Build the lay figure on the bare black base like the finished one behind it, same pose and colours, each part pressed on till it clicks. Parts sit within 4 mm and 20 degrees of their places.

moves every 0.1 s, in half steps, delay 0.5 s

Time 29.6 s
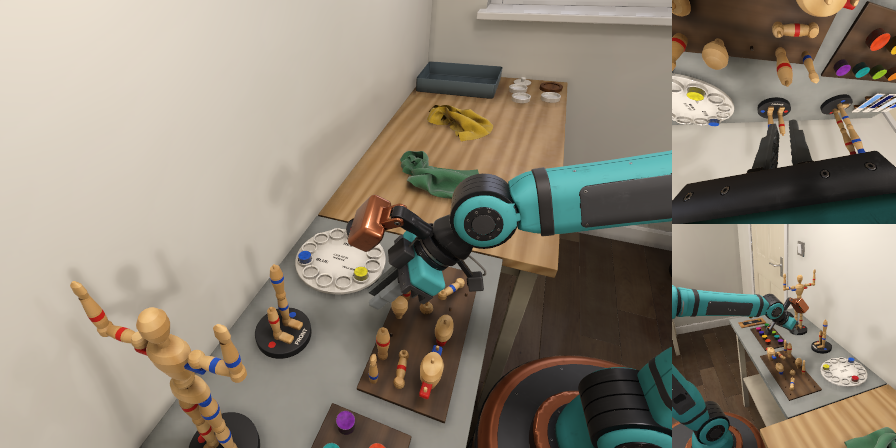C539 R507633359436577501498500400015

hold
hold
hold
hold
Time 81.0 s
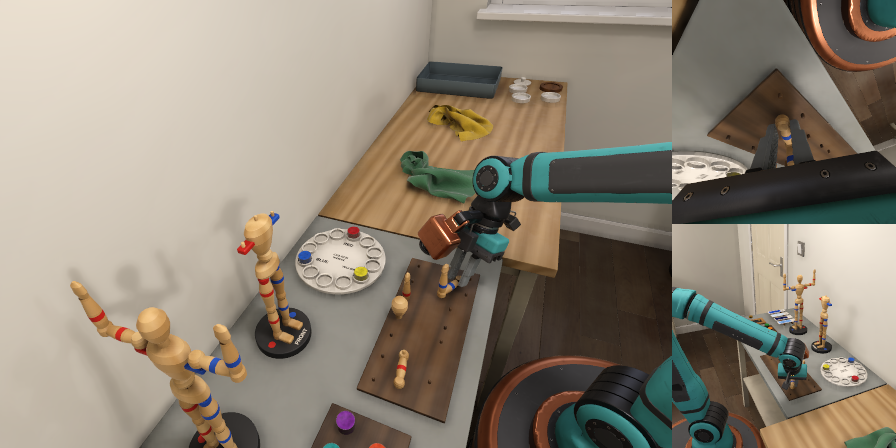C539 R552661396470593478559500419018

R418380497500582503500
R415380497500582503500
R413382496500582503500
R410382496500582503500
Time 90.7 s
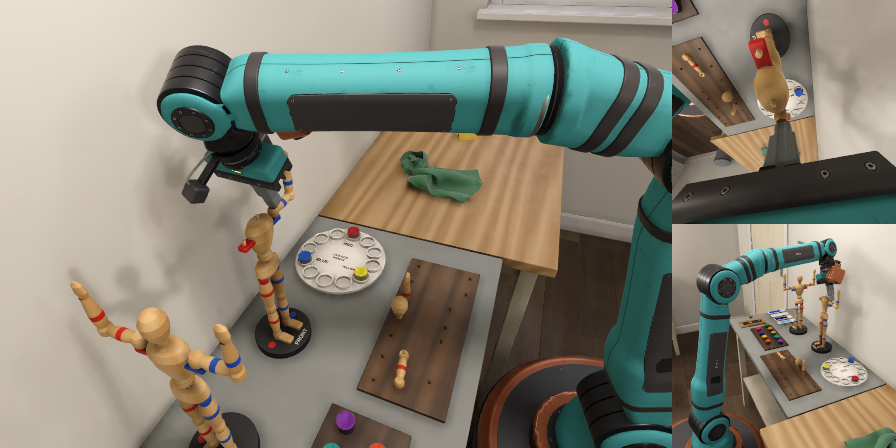C539 R467596384517592535410499544000

hold
hold
hold
R503498500
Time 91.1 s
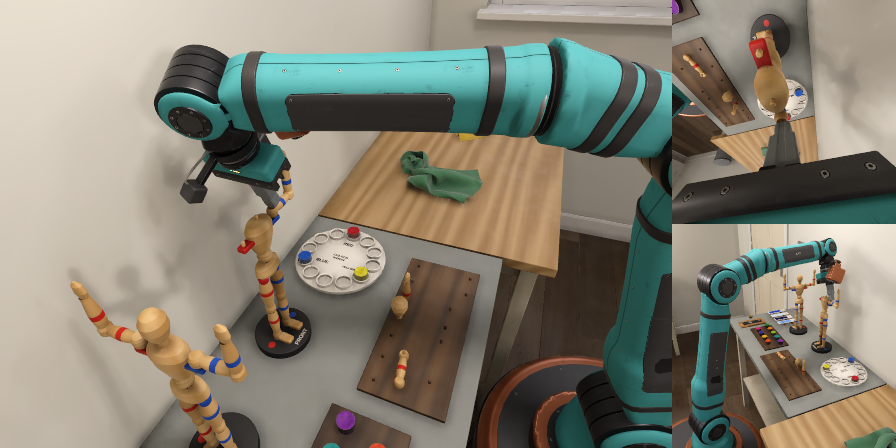C539 R467596384517592535410500544000

R501484496
R499468492500498500500
R509454487501490498500
R525450484504478498500
R554458487507462498500
R584474489510450498528
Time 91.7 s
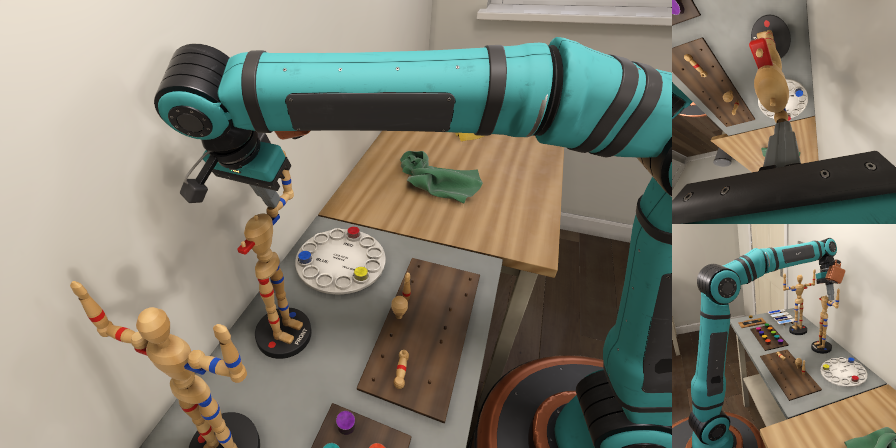C539 R467596384517592534410500544000

R612498497510438498500
R625522503511430499500
R627546510511426499500
R623564515513424501500
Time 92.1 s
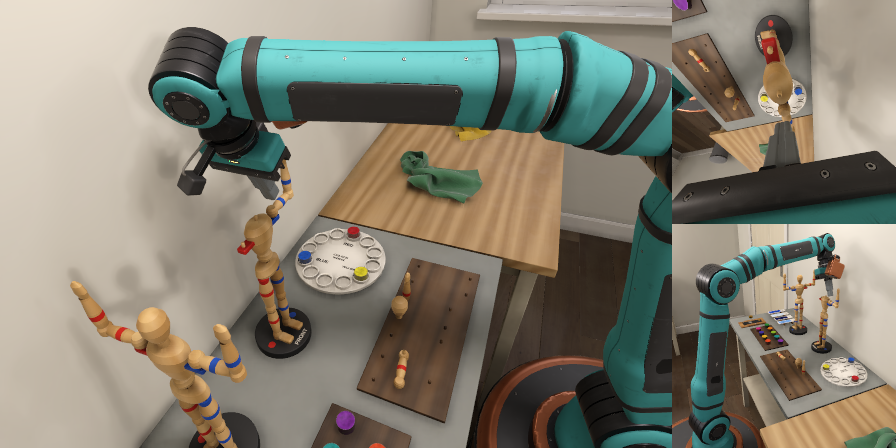C539 R469589381515592537407500536000

R615580518514424502500
R608590520513424503500
R603596519513426506500
R597602517510430506500
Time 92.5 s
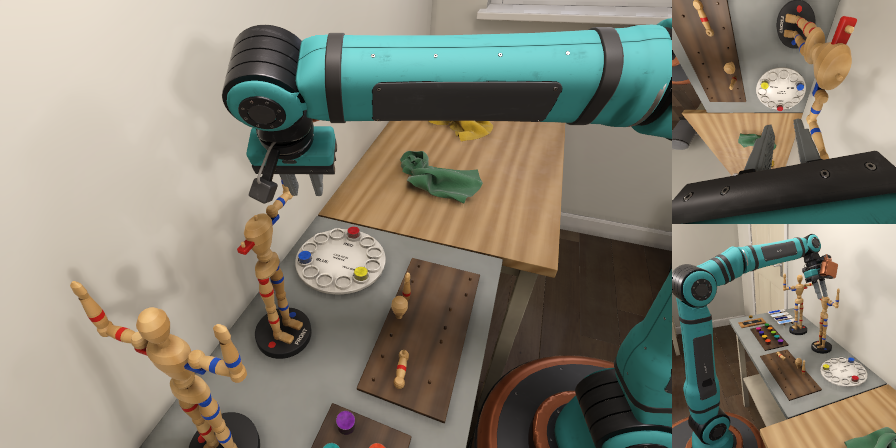C539 R487591381501589545400500502028

R594606514510432506500
R591610511509434508500
R587614507509438508500
R585614506508440509500
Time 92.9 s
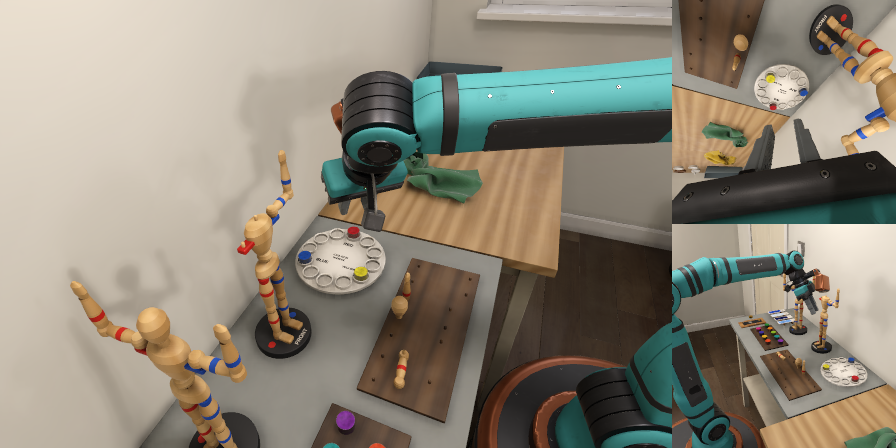C539 R502602384483586548406500466028

R580616503506442508500
R571616501506446508500
R555608501506452508500
R536596502505460507500
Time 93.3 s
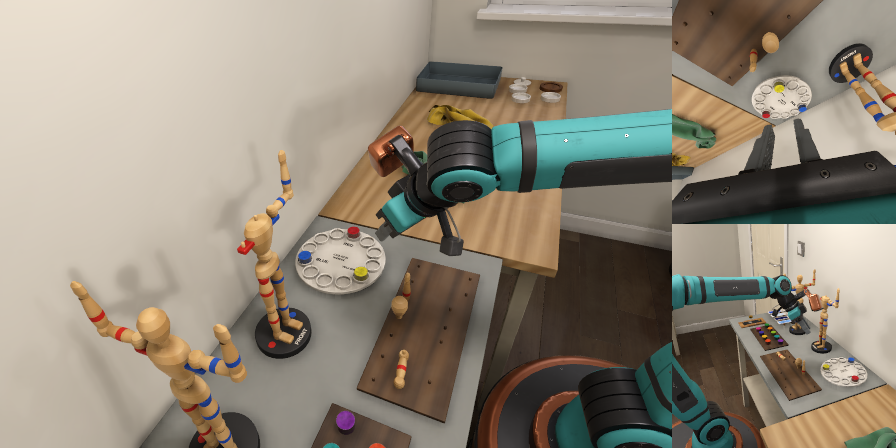C539 R518622387461583541427500431028

R516574506503470505500
R502554507502480504500
R496532505502488501500
R496518502
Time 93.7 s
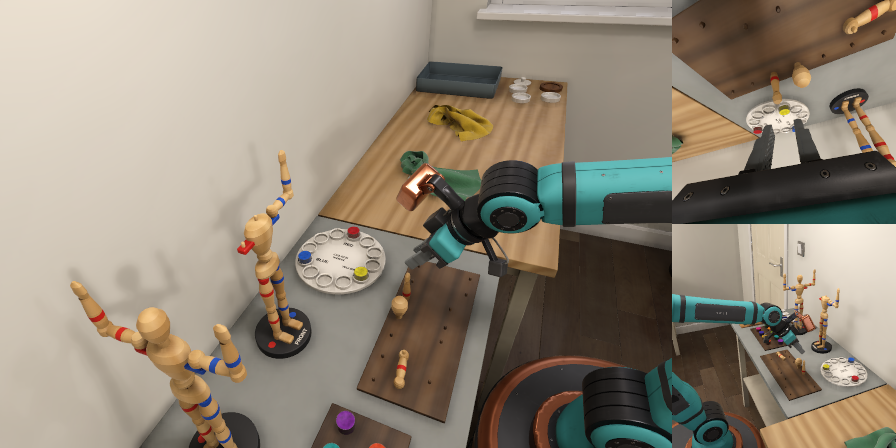C539 R529640387447579530451500413028

R497506500500496500500
hold
hold
hold
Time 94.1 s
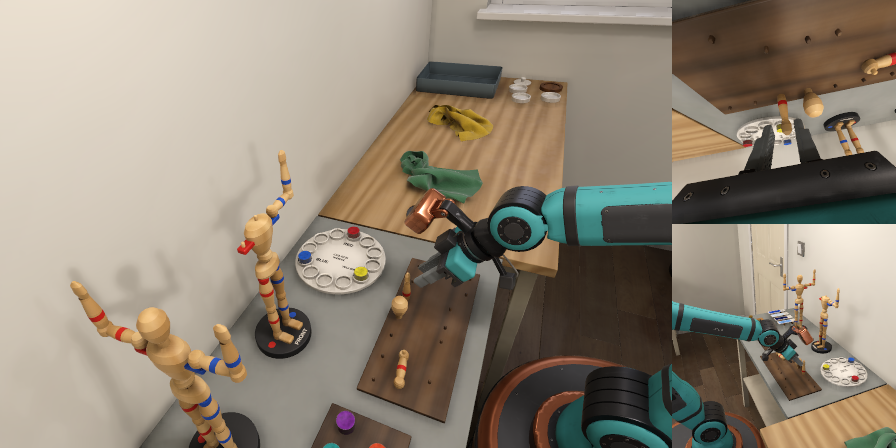C539 R531649388441578523463500407028

hold
hold
hold
hold
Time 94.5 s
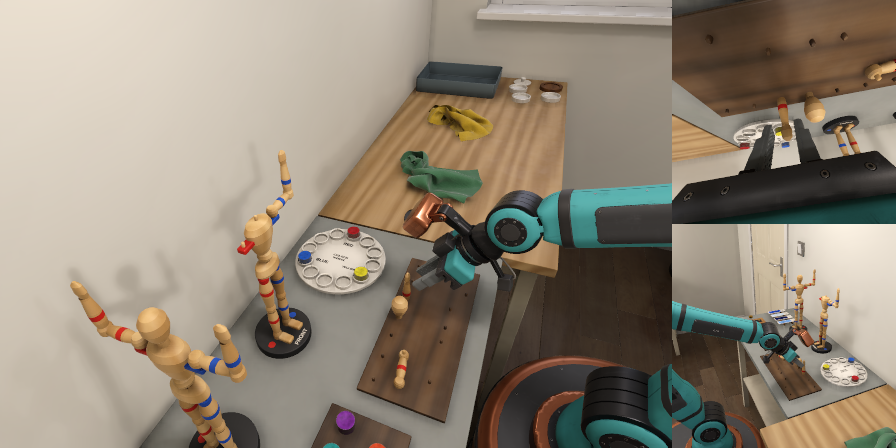C539 R530651388441578522465500406028

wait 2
R492510501
R483520504
R471536509
R465544512
R468544512
R475536510
R485522505
hold
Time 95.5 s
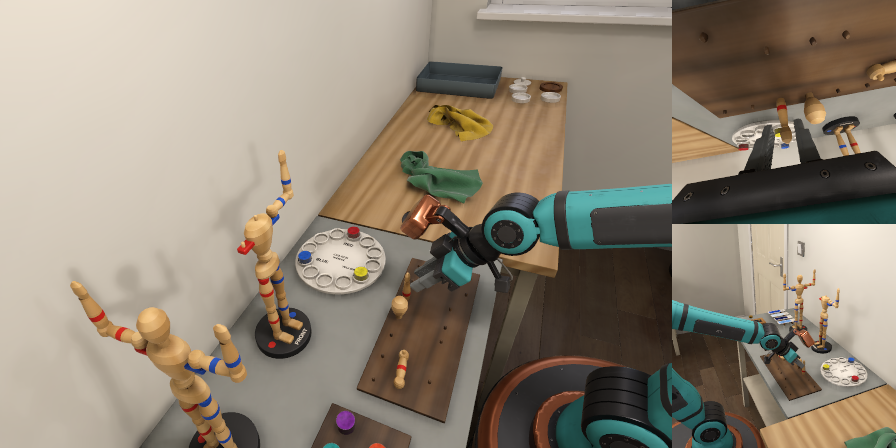C539 R529653388441578522465500406028

hold
hold
R501498498500500500472
hold
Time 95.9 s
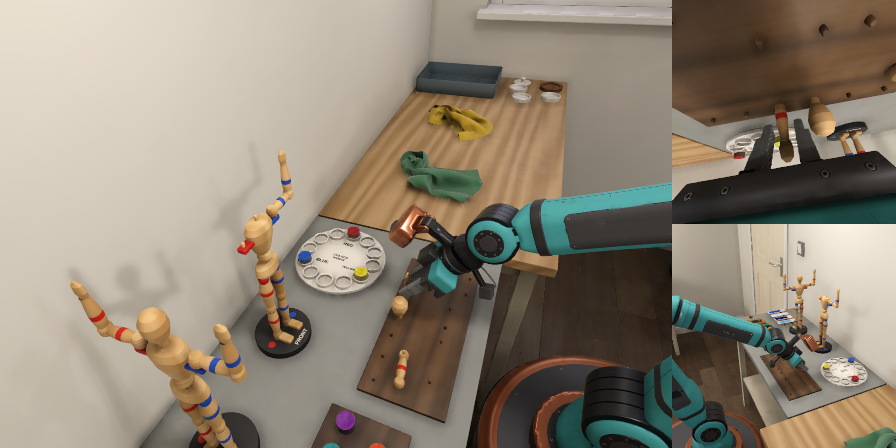C539 R523660390441578522465500406028

hold
hold
R503496500
R503482500
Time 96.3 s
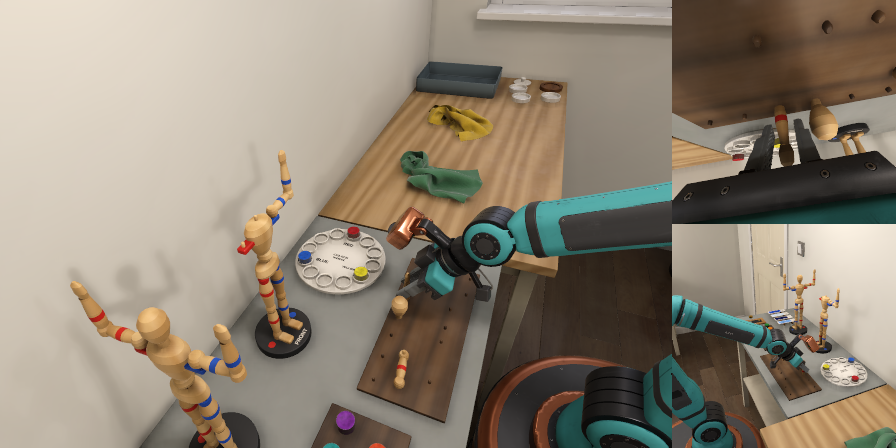C539 R523660390441578522465500406025

R504464498
R515444492
R529434483
R536434462
R534444440500496500500
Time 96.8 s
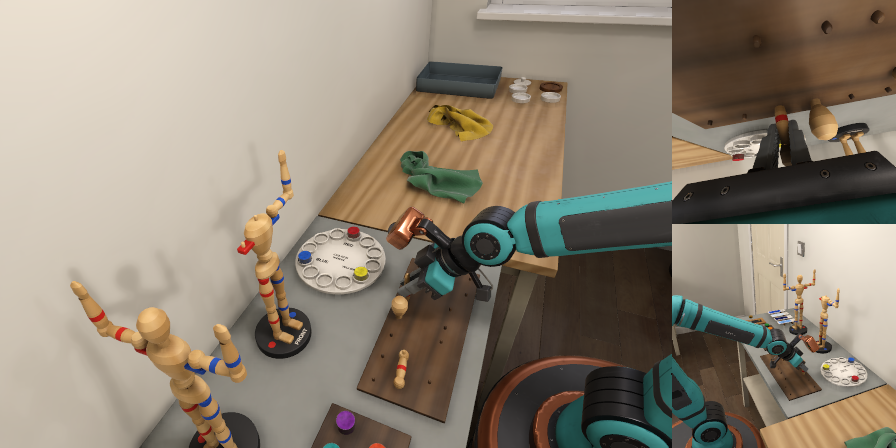C539 R523660390441578522465500406014

R517458414500492500500
R495470394500486500500
R470484380500484500500
R452496375499484502500
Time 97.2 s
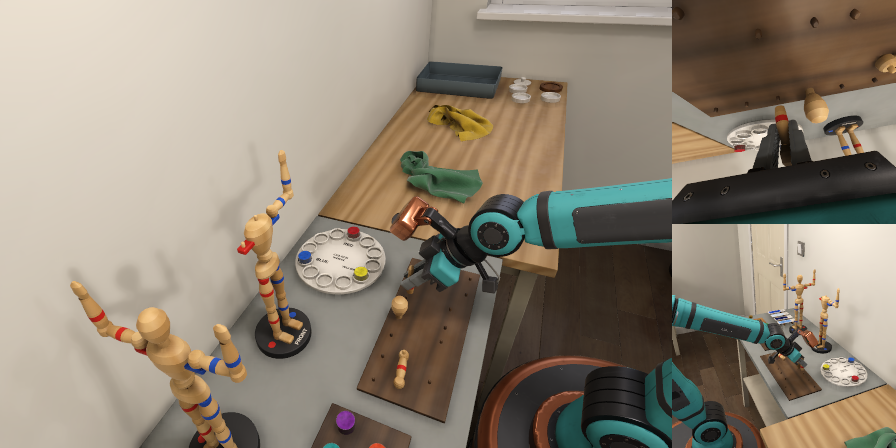C539 R526651388441578522465500406014

R445512384499484502500
R445526399499486502500
R457534425
R471538451
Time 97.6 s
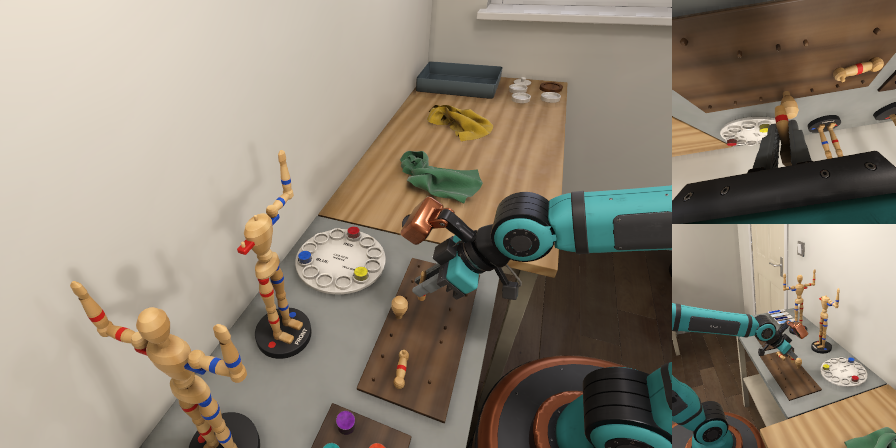C539 R528646376440578520469501405014

R484530473497496500500
R493518486
hold
hold
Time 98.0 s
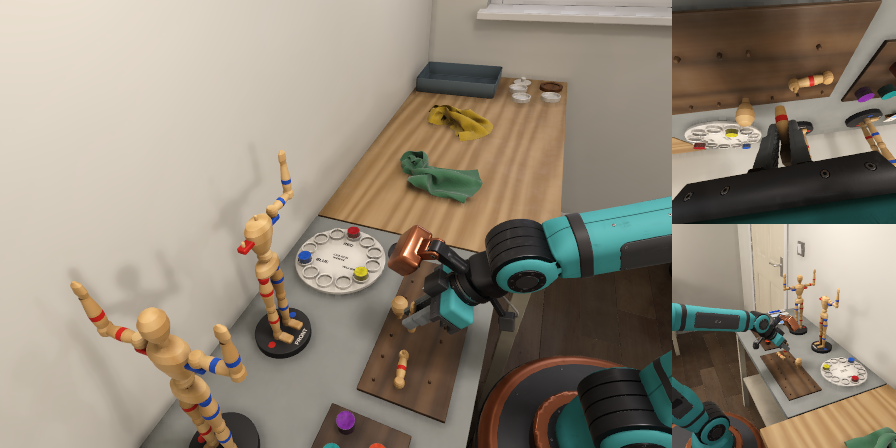C539 R520648359439577516476501403014

R500500500
hold
hold
hold
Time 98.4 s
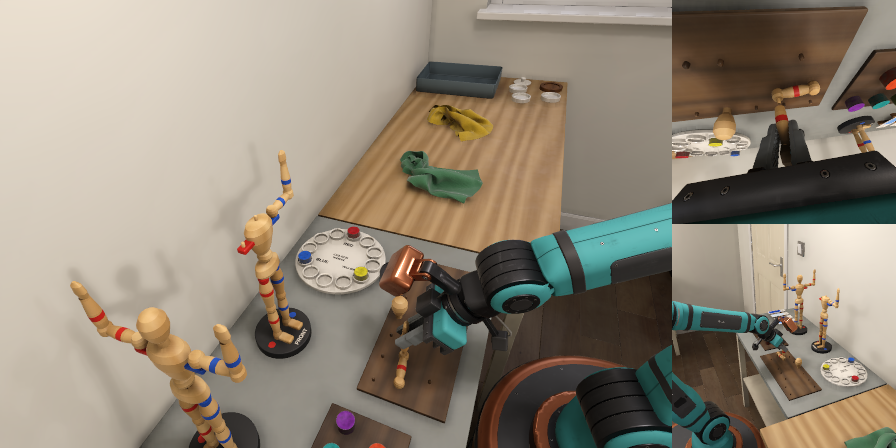C539 R517652355438577513478500402014

hold
R501502498
R500506500
R500510500
R500512500
R501512498
R501512498
R501512498
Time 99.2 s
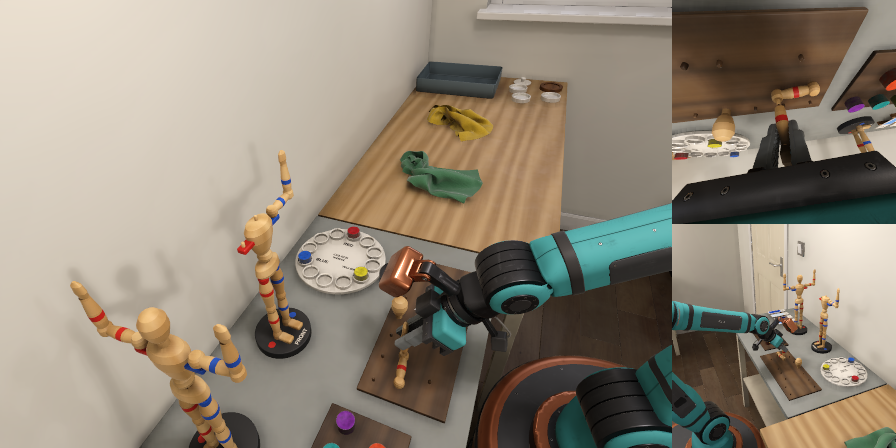C539 R517653355438577513478500402014

R500512500
R500512500
R501514498
R501518498501500498500
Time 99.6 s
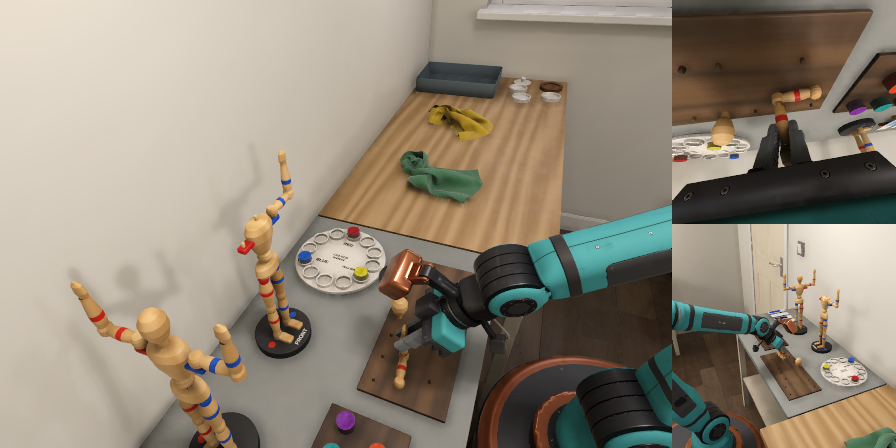C539 R517655355438577513478500402014

R500498500500500500500
R500498500
hold
hold
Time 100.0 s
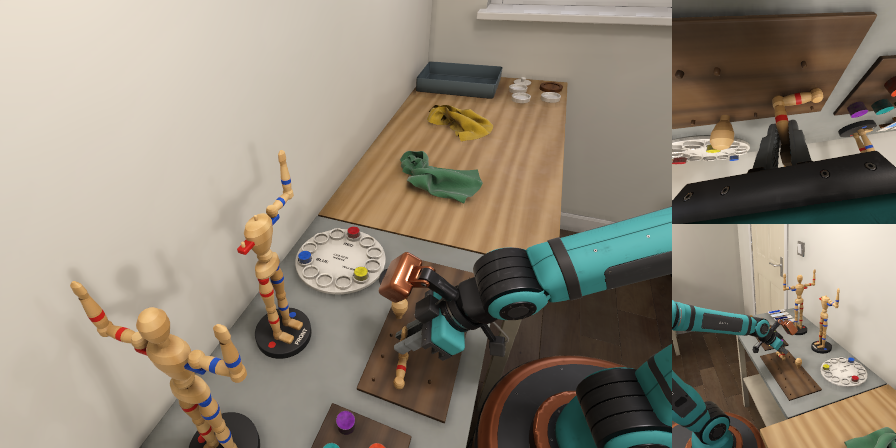C539 R517656355438577513478499402014

R500498500500500500500
hold
R501498498500500500511
hold
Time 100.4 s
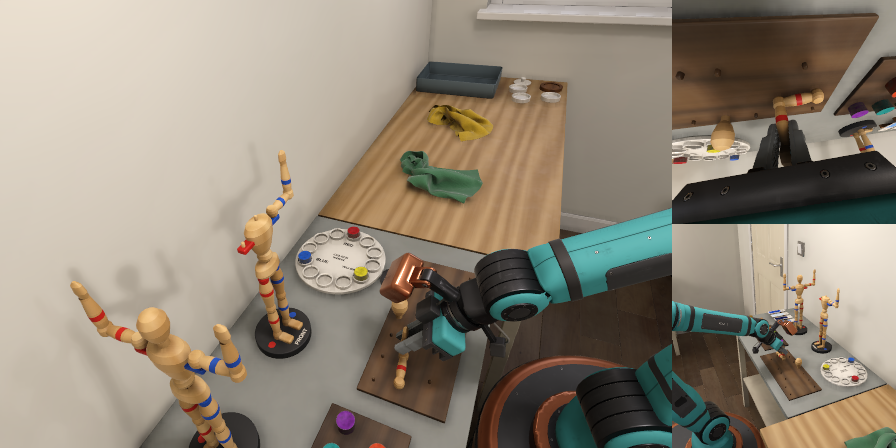C539 R517656355438577513478500402014

hold
R510488498
R520474496
R534454492
R543440490501502498505
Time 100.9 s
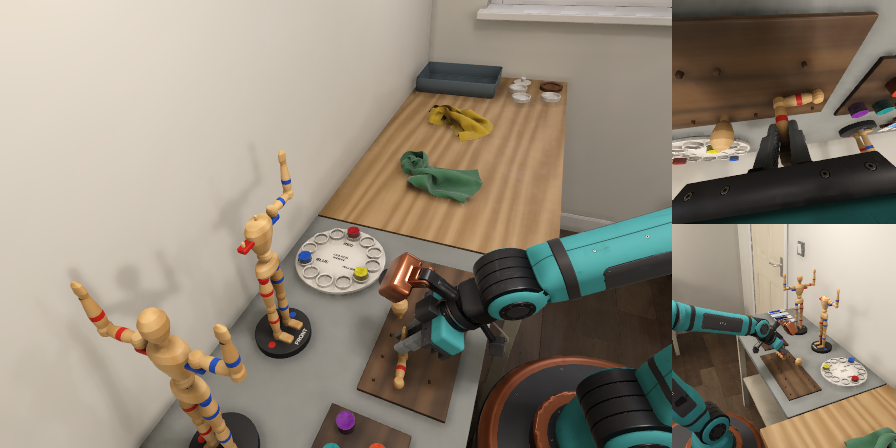C539 R517656355438577513478499402026

R545438489500510497500
R536446486500522494500
R522456484497540492500
R510464480496556489500
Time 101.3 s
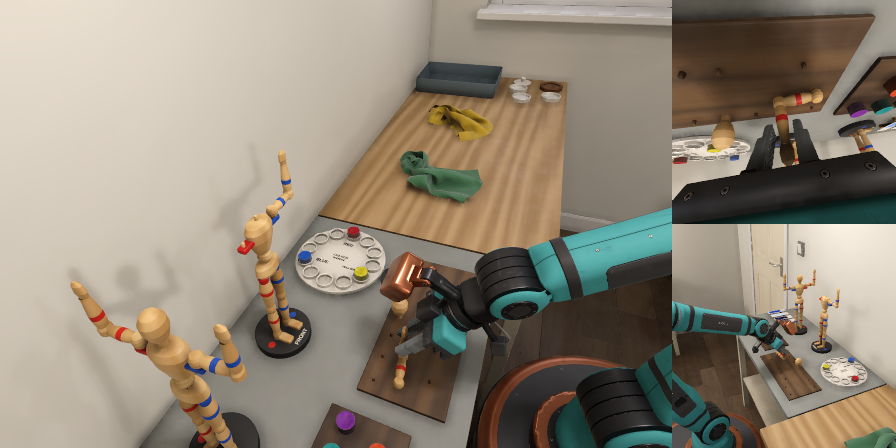C539 R518655355438577513478499402025

R499470477495568488500
R491476474495576488500
R484486470492578488500
R481494467489580488500
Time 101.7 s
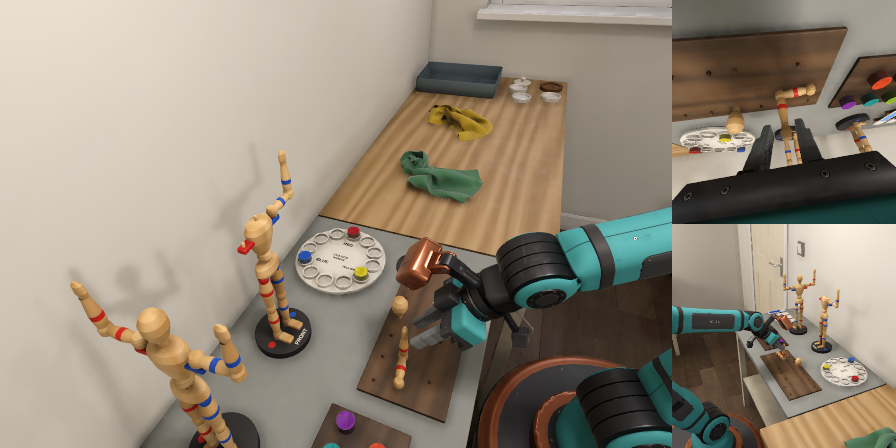C539 R525645353440578517472500404030

R478504467488582489500
R477512469487582491500
R475522470487582491500
R476530473484582491500
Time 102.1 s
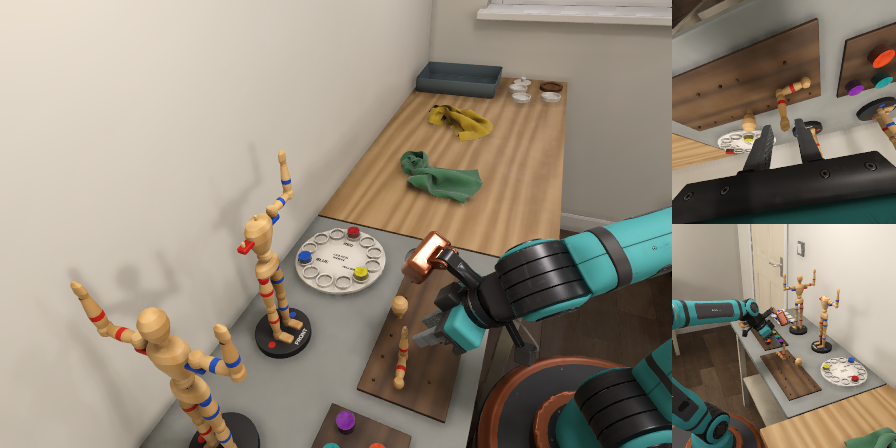C539 R525641349454583533441500419030

R476538476483580493500
R475546480483580495500
R479556487484576500500
R483566495486570501500
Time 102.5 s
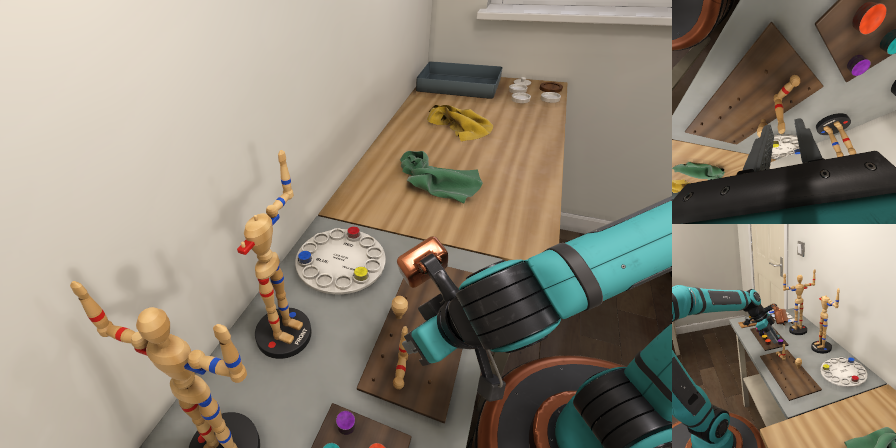C539 R522641345473586542415499447030

R490566502489556501500
R496558507492542501500
R500540506494526500500
R503522505
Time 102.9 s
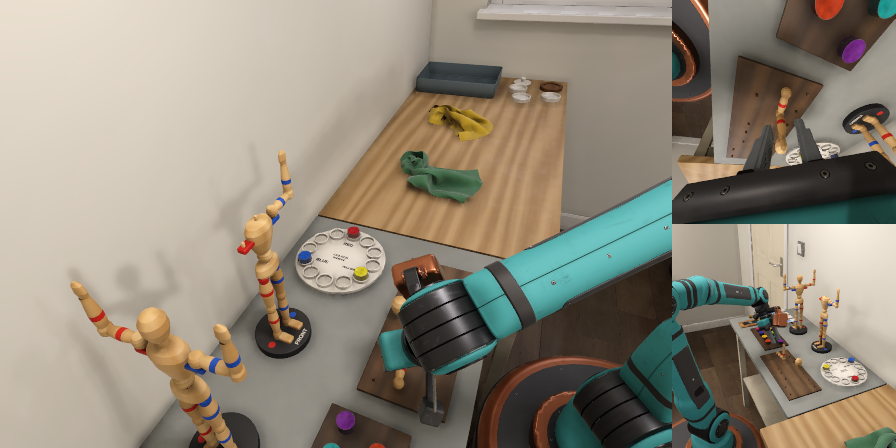C539 R518647341495591541401500488030

R503508503
hold
hold
R502508504
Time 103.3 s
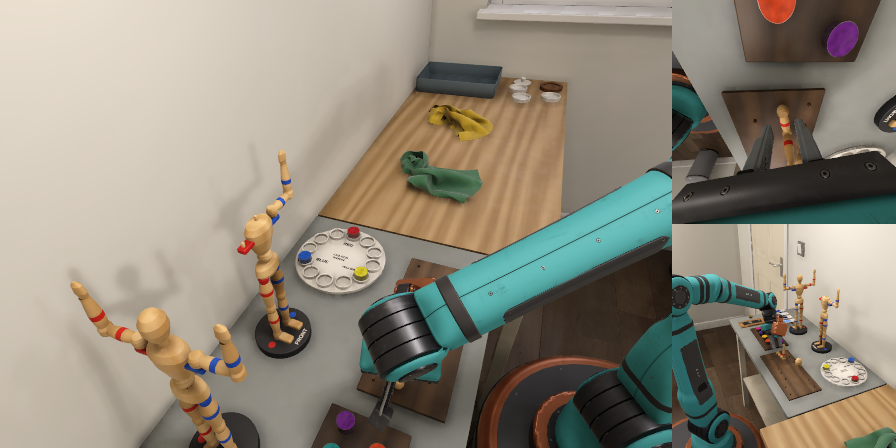C539 R515658341508594534403500524030

R503516505
R503524508
R503522508
R503516505
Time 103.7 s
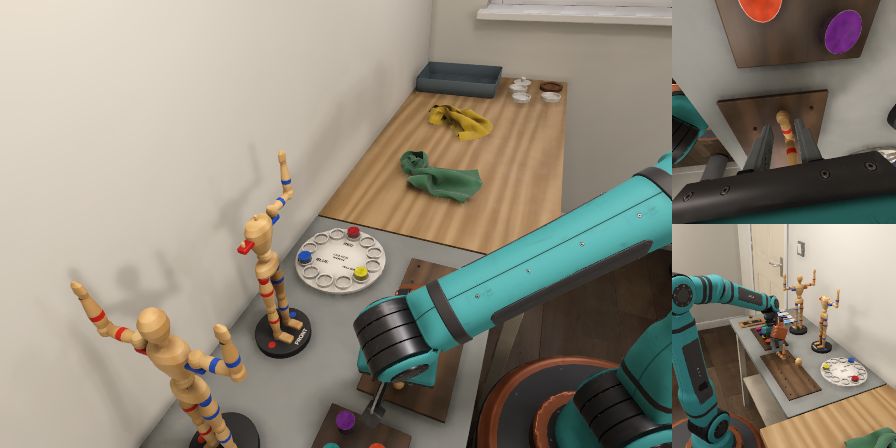C539 R515660342509594533404500527030

R502508504500500500469
hold
hold
hold
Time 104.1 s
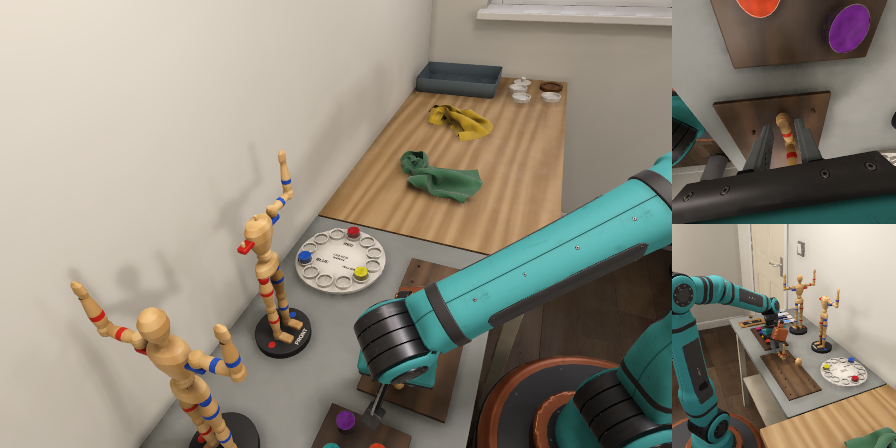C539 R516663342509594533404500527030

R503496500
R503482500500496500500
R500466500500488500500
R496444502500470500500
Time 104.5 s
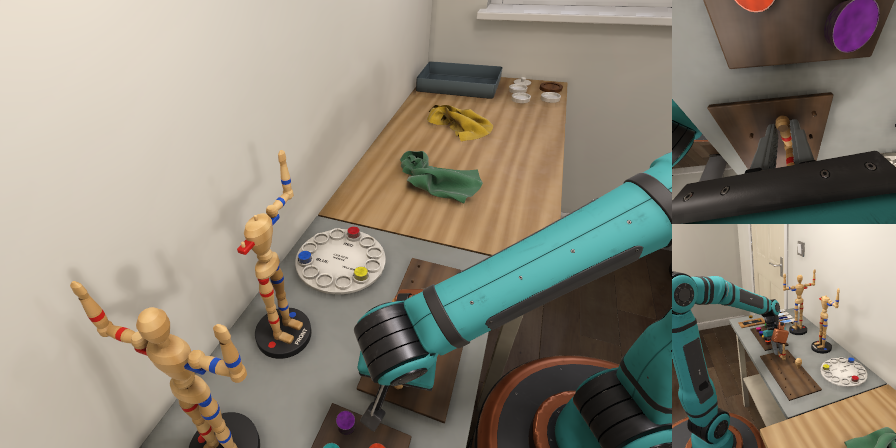C539 R515664343509594533404500527018

R488428505500450500500
R481414507499432502500
R475406507499422502500
R471402509499418502500
R469400510502418501500
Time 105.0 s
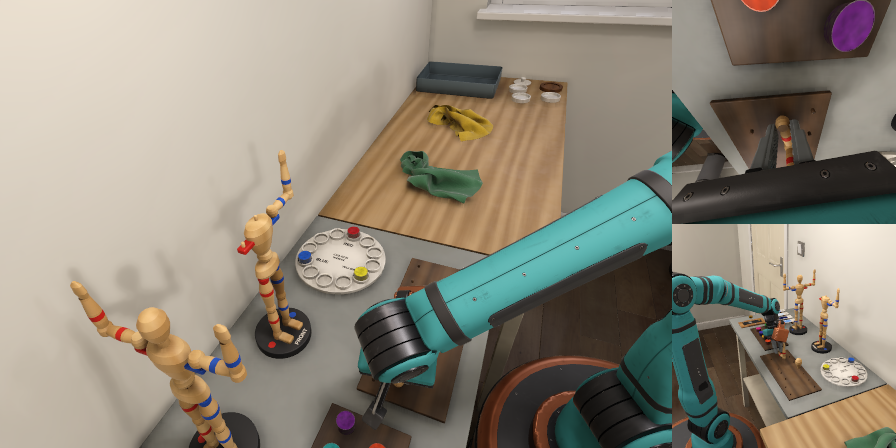C539 R515661343508594534402500522018

R468400512502416501500
R465398512502416501500
R465398512502416501500
R463396512500416503500
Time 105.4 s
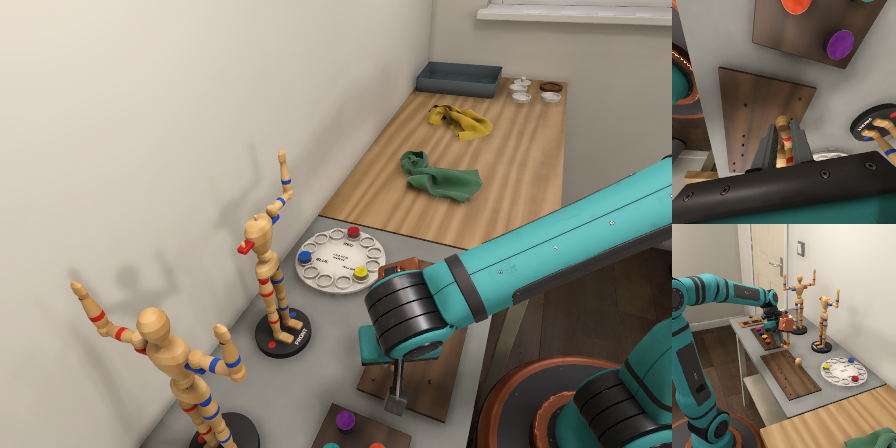C539 R512647344495594533401500484018

R458398514500416503500
R456398514499416502500
R453400514500416500500
R450402517502416501500
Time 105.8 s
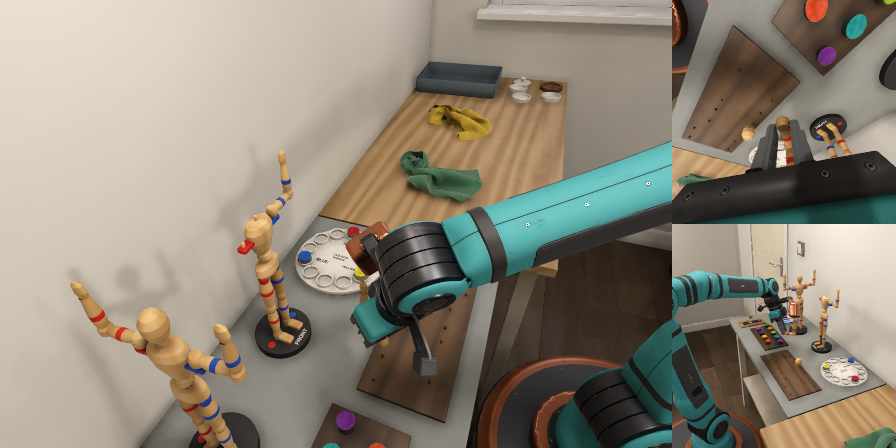C539 R507634346483594529415501447018

R447404518502414501500
R443408519500414503500
R436412521499414502500
R432418523499416502500
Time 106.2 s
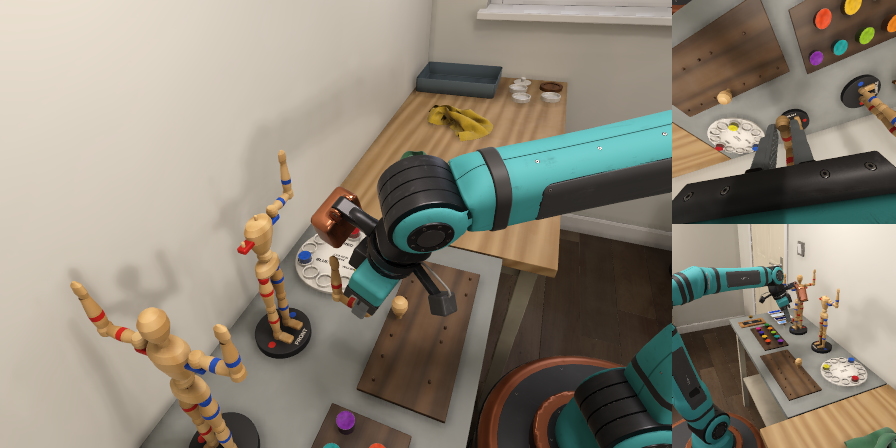C539 R499617348471594516452500413018

R426424523499416502500
R422430525499416502500
R415440527500416500500
R410450530500416500500
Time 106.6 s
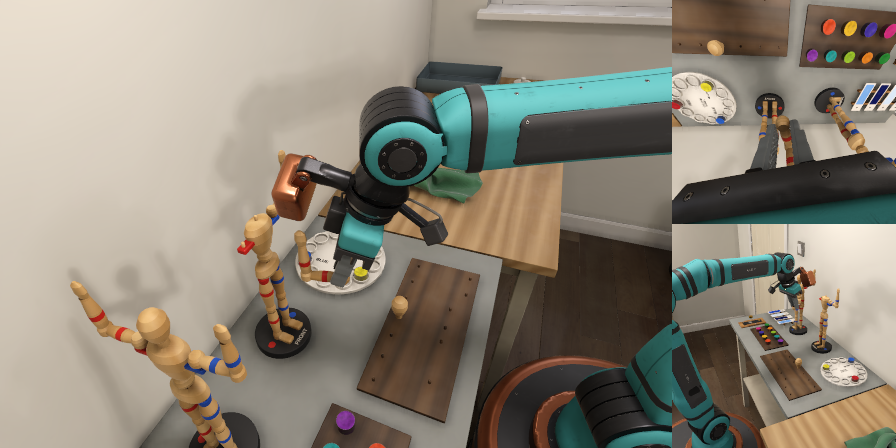C539 R490602351466594502495500400018

R404466530500416500500
R406482531499416502500
R414504528499420502500
R425524525499430502500
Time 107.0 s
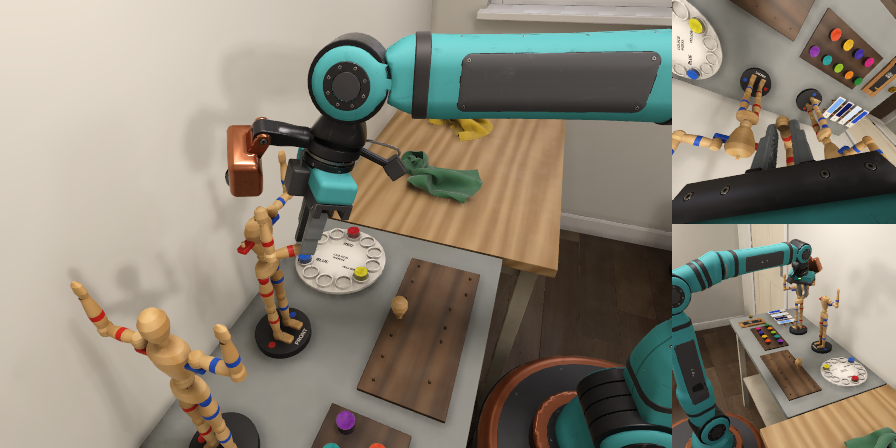C539 R480592354468594488534500406018

R447536518499446502500
R468540509500464500500
R488530505500480500500
hold
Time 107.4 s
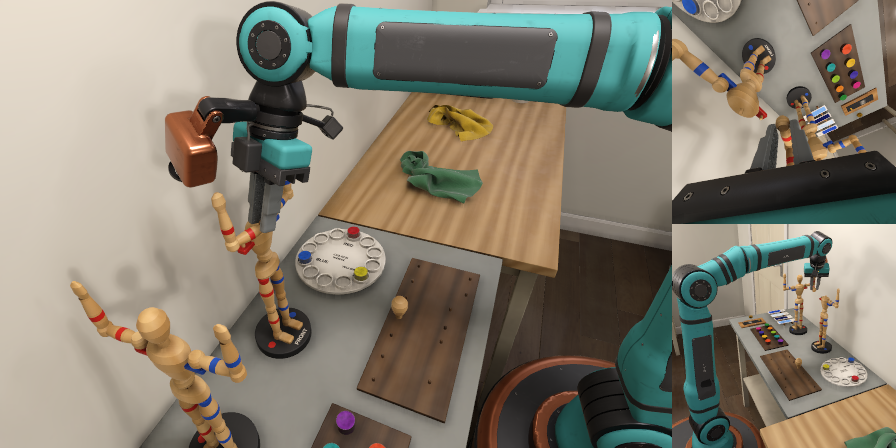C539 R463588359478594474575500434018

hold
R502500501
hold
hold
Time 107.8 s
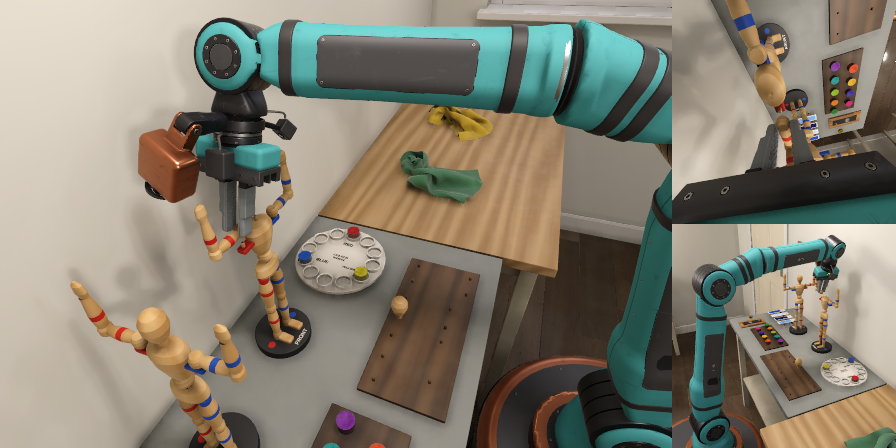C539 R456593361485594469589500455018

hold
hold
hold
hold
R504496501
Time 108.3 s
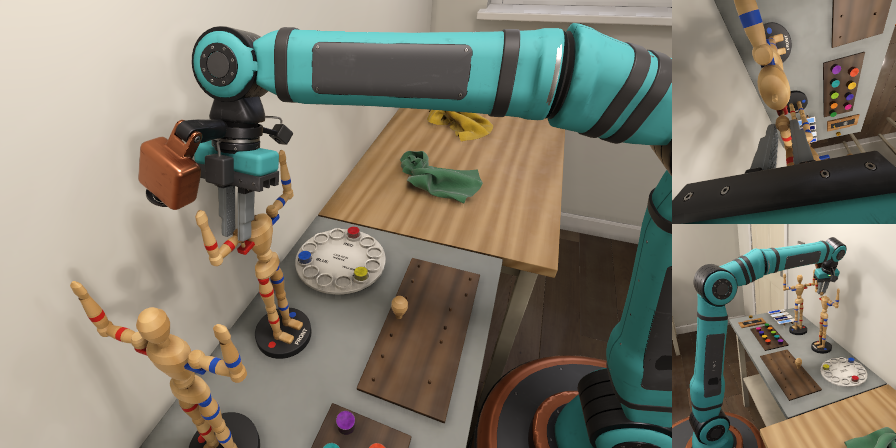C539 R456594361485594469590500456018

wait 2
R504498501500498500500
R504502501
R504506501500496500500
R503510500
R503512500
R503512500
R503510500
R503510500
R503510500
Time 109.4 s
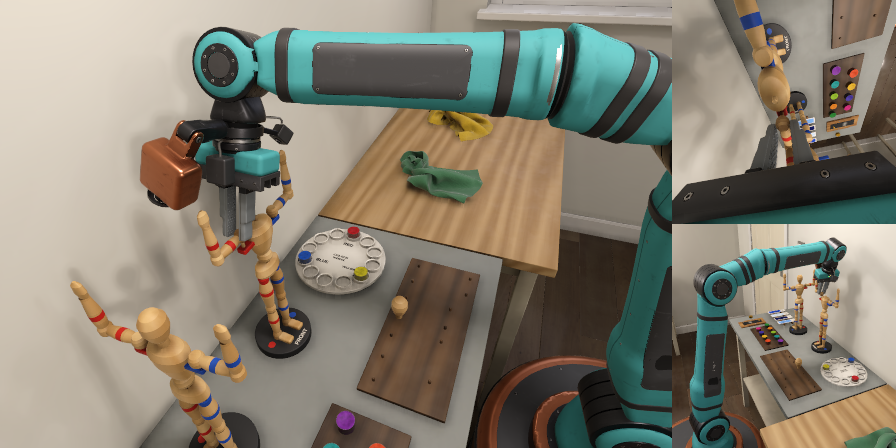C539 R456595361486594469590500457018

R503512500
R502514501
R502518501
R503520503
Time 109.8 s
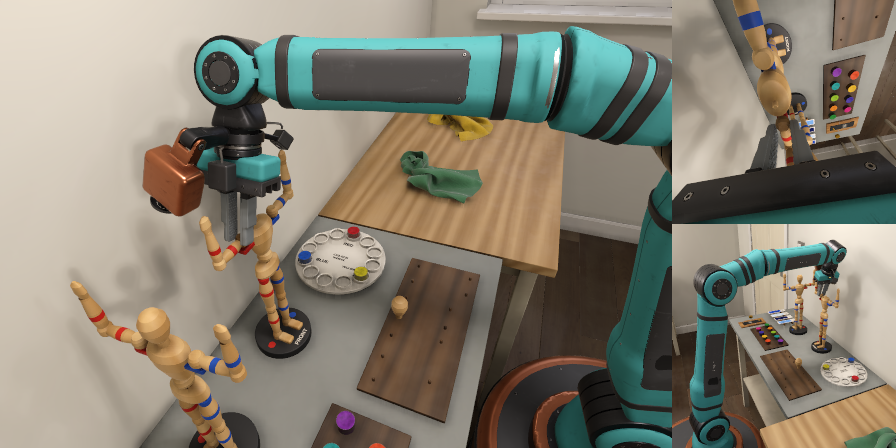C539 R456597361486594469591500458018

hold
hold
R502512501
hold
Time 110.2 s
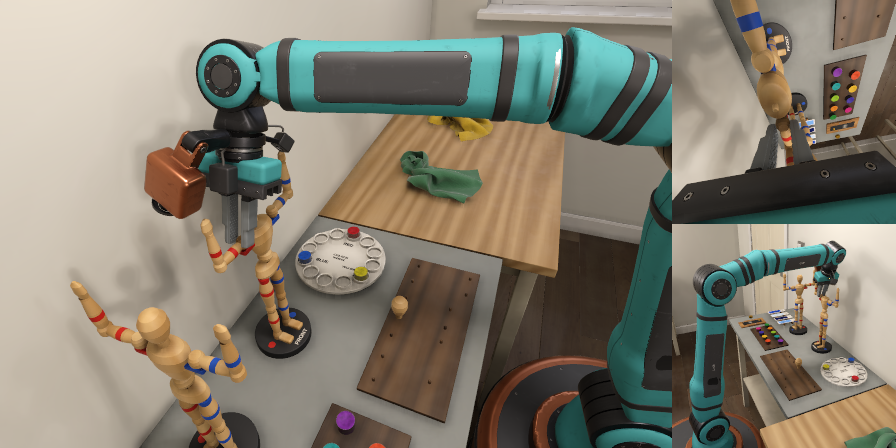C539 R456598361485594469591500458018

hold
R503504500500500500500
R504498501500500500511
hold
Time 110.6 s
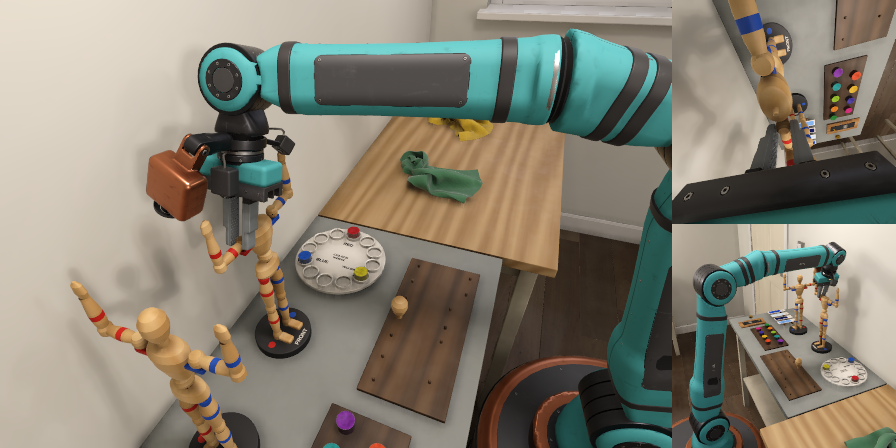C539 R456599361485594469591500458018

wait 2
R503492500
R505480504
R508464509
R510446516
